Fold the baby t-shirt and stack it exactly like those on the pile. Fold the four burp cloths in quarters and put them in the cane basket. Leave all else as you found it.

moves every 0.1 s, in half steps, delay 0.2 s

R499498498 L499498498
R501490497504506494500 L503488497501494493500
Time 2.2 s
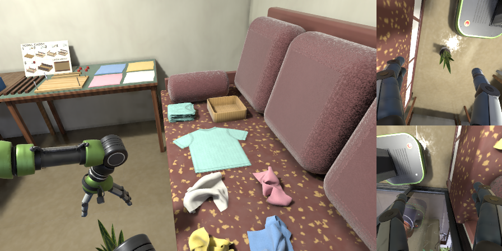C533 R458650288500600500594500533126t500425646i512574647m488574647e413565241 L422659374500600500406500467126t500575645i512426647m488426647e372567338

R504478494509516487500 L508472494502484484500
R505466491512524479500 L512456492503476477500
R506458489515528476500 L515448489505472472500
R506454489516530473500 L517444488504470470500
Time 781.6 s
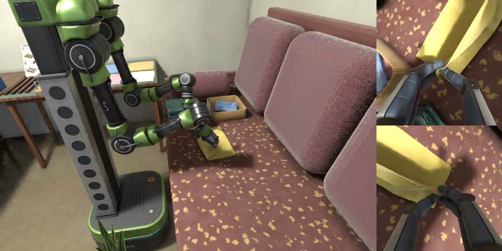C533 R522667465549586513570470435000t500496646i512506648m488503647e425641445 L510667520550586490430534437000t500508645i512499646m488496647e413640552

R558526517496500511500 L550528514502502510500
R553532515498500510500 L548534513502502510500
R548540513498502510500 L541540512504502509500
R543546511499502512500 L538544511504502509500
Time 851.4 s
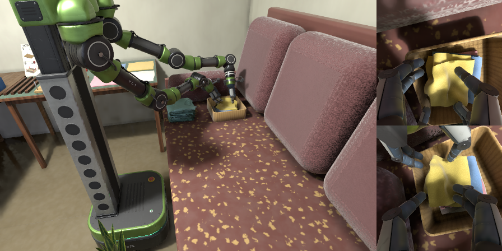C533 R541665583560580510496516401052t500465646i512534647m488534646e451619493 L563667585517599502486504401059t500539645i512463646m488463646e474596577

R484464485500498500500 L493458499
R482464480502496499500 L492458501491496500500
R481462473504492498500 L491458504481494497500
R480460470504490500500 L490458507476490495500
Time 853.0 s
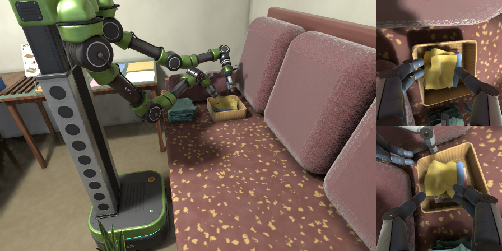C533 R533650573558579520506520402052t500465646i512534647m488534646e445628482 L561651587523594476497476403059t500539645i512463646m488463646e468601585

L493510523458486486500
L495510522458486486500
L493510523458486486500
L492508521461486487500
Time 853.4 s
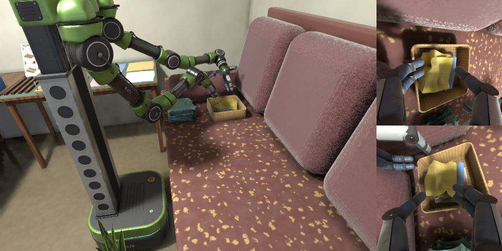C533 R533650574558579520506520402052t500465646i512534647m488534646e445628482 L560653591531586459501457410059t500539645i512463646m488463646e466600589

L493504514472488491500
R499498498 Lm500496500
L490508507m500492500
L489506505495500498500m500489500
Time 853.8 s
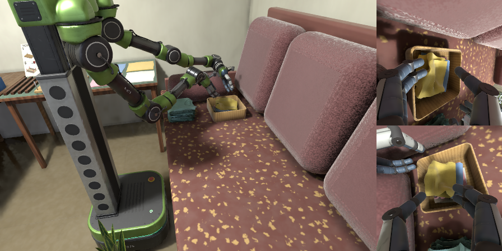C533 R533649573558579520506521402052t500465646i512534647m488534646e445627482 L561653592540575447504440420056t500539645i512463646m488469646e467594596

Lm500488500
Lm500487499
Li500499500m500486499
L488500508m500485498
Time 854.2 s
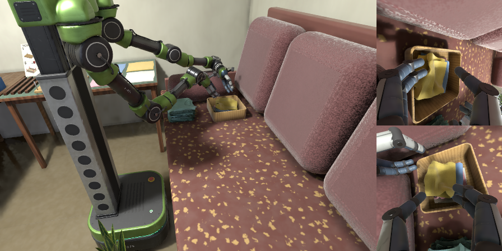C533 R533649573558579520506521402052t500465646i512534647m488534646e445627482 L561654592540574446505439421056t500539645i512463646m488469647e467593596

L488500508i500498500m500483498e501496506
Lm500482498e499496507
Li500498501m500481498
Li500500501m500481498
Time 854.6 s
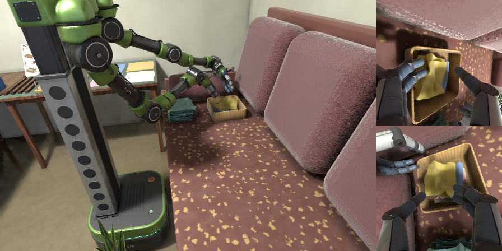C533 R533649573558579520506521402052t500465646i512534647m488534646e445628482 L561654592541574446505439421057t500539645i512462646m488468647e468592596

Li500501500m500480497
L487500506504506500500t500492500i500509500m500502500
L488502499515510504500t500497500i500502499m500502499
L491500491525514506500t500488498i500508499m500510498
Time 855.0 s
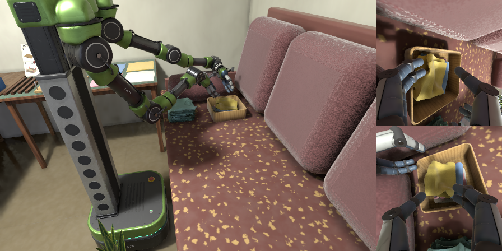C533 R533649573558579520506521402052t500465646i512534647m488534646e445628482 L561654592541575447506440420055t500538645i512463647m488467647e467595596

L494498481533518509500t500478494i500516496m500516495
L498496477535516510500t500473491i500522495m500520494
L501496469538516511500t500481494m500513497
L503500468538514511500t500513505i500493503m500487504
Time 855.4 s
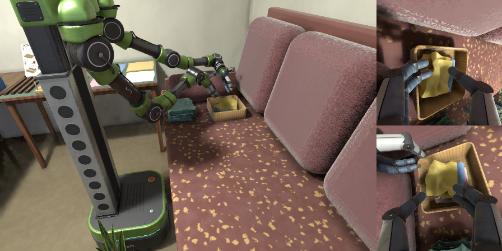C533 R533650574558579520506520402052t500465646i512534647m488534646e445628483 L561655592534584457502454411017t500516640i512479644m488485643e466600592

L504502470540514510500
L505502473540514510500
L505502473540514510500
L505500478533512509500
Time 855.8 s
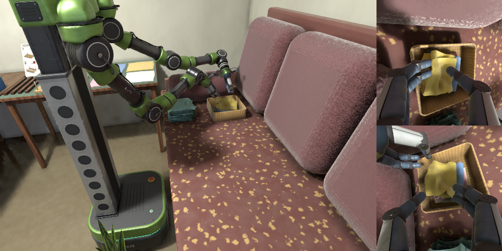C533 R533650573558579520506520402052t500465646i512534647m488534646e445628482 L561656587526593474497474404035t500527645i512474646m488474646e468601585

Lt500501500
hold
hold
hold
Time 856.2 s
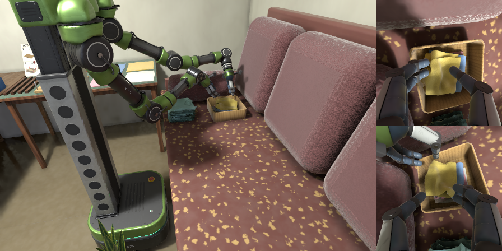C533 R533650573558579520506520402052t500465646i512534647m488534646e445628482 L562657585521597486493487401039t500529645i512473647m488472647e470600581

hold
R498488472503488501500 L498508496505500502500t500499500i500501500m500501500
R499476445503478503500 L500518496510502502500t500493499i500506499m500506499
R498468424506468504500 L500526496515502504500t500497500i500503500m500503500
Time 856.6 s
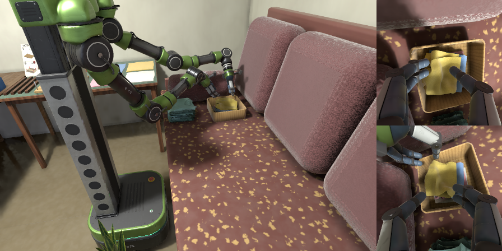C533 R533650573558579520506520402052t500465646i512534647m488534646e445628482 L562657585521597486493488401039t500529645i512473647m488472647e470600581

R498464418507464506500 L500528496517504503500t500494499i500505499m500505499
R496462418509464505500 L501530497517502503500t500486495i500511497m500512497
R496462423507466506500 L502530499517502503500t500497500i500502500m500502500
R497472444506474504500 L500528500t500504502i500498501m500498501
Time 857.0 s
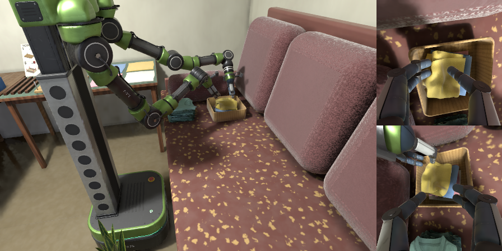C533 R533644561551579534524524406052t500465646i512534647m488534646e445631473 L563662585518598495491496400023t500520644i512479645m488479645e472598579

L499526498i500495502
L499526498m500497501
R498498495 L499524498
L499524498
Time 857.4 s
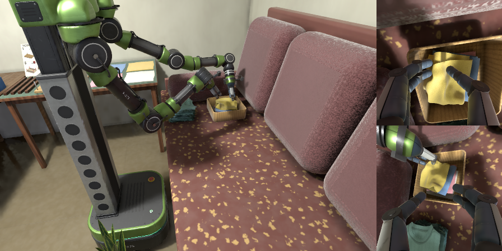C533 R533641554546579541534527410052t500465646i512534647m488534646e446632469 L563667585517599499491501400028t500523645i512478646m488478646e474596578

L497524497
L497516497
hold
L495500498
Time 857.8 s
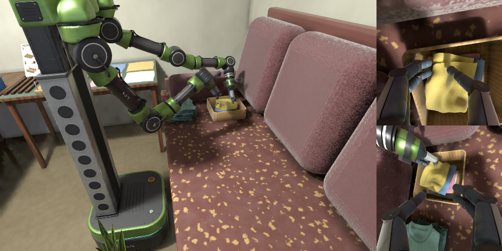C533 R533641554546579541534527410052t500465646i512534647m488534646e446632469 L564671585517599499491501400029t500524646i512478647m488477647e476592579

hold
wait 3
L494496496
hold
hold
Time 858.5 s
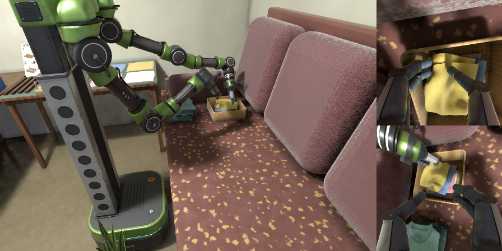C533 R533641554546579541534527410052t500465646i512534647m488534646e446632469 L564672585517599499491501400029t500524646i512478647m488477647e476591579

hold
hold
L495496498t500495500i500505500m500505500
hold
Lt500495500i500505500m500505500
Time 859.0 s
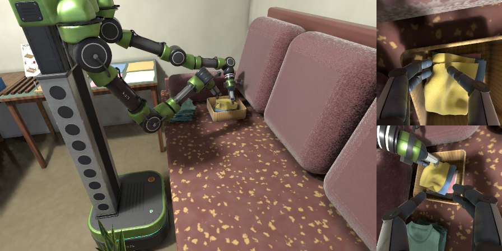C533 R533641554546579541534527410052t500465646i512534647m488534646e446632469 L564672585517599499491501400029t500524646i512478647m488477647e476592579

Lt500495500i500505500m500505500
Lt500495500i500505500m500505500
Lt500495500i500505500m500505500
Lt500495500i500505500m500506500
